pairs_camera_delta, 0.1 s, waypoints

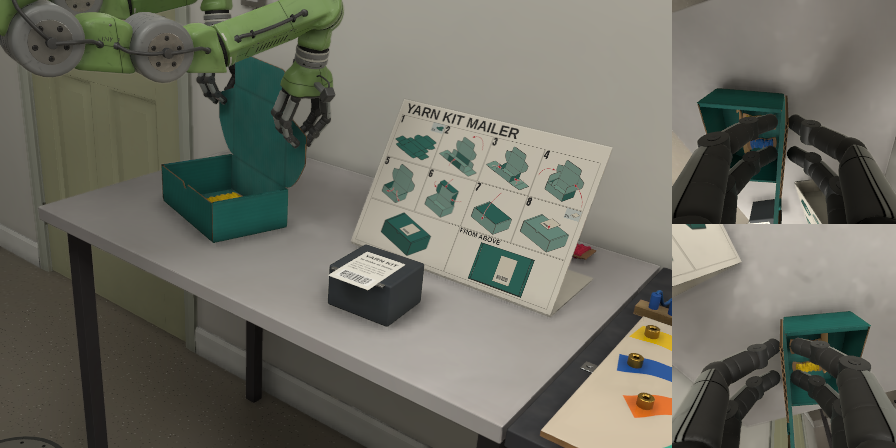R -71 -169 1485, -17 82 54, -86 14 -49, 9, tips 18 -11 146, 18 15 146, -18 14 146, -18 -12 147. L -245 -281 1720, 6 97 24, 80 -19 57, 9, tips 18 11 147, 18 -14 146, -18 -14 146, -18 11 147. Base. Camera 642, 5 -92 -40

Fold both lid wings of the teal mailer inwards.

R: position x=-6 y=-1 z=+1 rotation rx=-0.2 ry=+4.9 rz=+1.9 grip=-5 thumb thumb_x=+0 thumb_y=+3 thumb_z=+0 index index_x=+0 index_y=-3 index_z=+0 middle middle_x=+0 middle_y=-3 middle_z=+0 ring ring_x=+0 ring_y=+4 ring_z=+0 | L: position x=+0 y=+2 z=-6 rotation rx=+0.2 ry=-4.5 rz=-1.9 grip=-5 thumb thumb_x=+0 thumb_y=-4 thumb_z=+0 index index_x=+0 index_y=+3 index_z=+0 middle middle_x=+0 middle_y=+3 middle_z=+0 ring ring_x=+0 ring_y=-4 ring_z=+0 | base forward=+0 left=+0 turn_left=+0.0
